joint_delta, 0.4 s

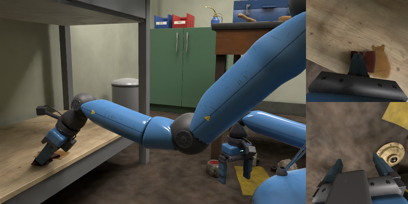R joints -41 18 84 0 -103 41, 432 90 157, 0 0 -100, 0 -100 0, 94. L joints 42 34 69 -13 -65 -160, 560 712 266, 32 56 -77, 87 -49 0, 2. Torso joints 16. Camera -259 666 590, 92 -35 -19, -36 -93 1

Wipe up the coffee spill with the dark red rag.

L522493513498493504498
